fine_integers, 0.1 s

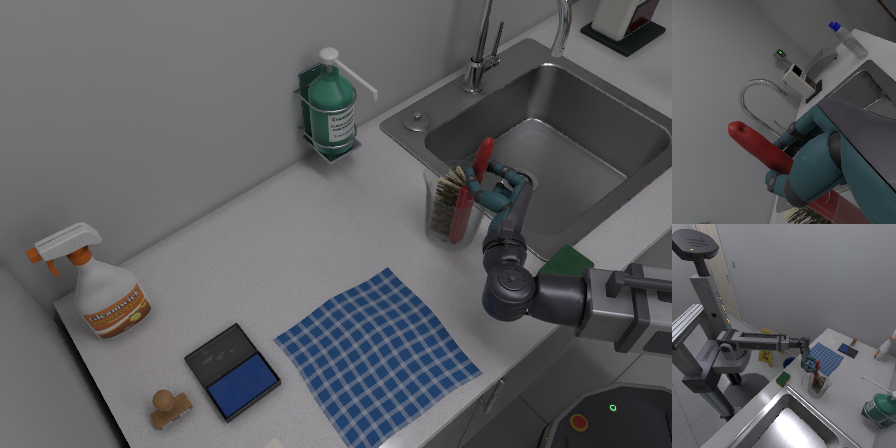R 598 -265 217, 61 -79 3, -79 -61 -2, 21, tips 14 25 122, 24 61 123, 6 61 123, -8 28 65, -17 31 56. Camera 739 406 923, 10 -60 -80, -99 -12 -3
59792,-26512,21704,16435,-8243,17047,2080,1447,2544,12195,2379,6134,12264,583,6116,12258,-807,2830,6477,-1680,3116,5578

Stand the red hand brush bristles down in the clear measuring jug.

59754,-26429,21875,16431,-8244,17049,2198,1548,2447,12194,2380,6333,12314,584,6266,12258,-824,2835,6376,-1675,3122,5659
